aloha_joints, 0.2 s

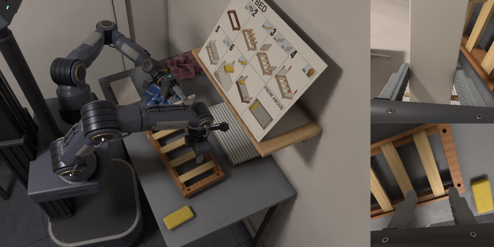R joints -3 27 -1 88 -21 67 6, 500 -240 952, 0 0 -100, 9 -100 0, 44. L joints 61 82 74 116 -55 12 -129, 497 39 909, 43 -89 -17, -20 9 -98, 59. Torso joints 461. Base. Camera 320 -866 2019, 12 58 -81, 98 -20 1
[1.066, 1.432, 1.295, 2.018, -0.960, 0.215, -2.258, 0.54, -0.054, 0.478, -0.014, 1.529, -0.368, 1.177, 0.105, 0.40, 0.461, 0.000, 0.000, 0.000]

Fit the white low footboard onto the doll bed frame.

[1.096, 1.658, 1.397, 1.982, -0.978, 0.370, -2.455, 0.47, -0.054, 0.478, -0.014, 1.529, -0.368, 1.176, 0.105, 0.40, 0.461, 0.000, 0.000, 0.000]
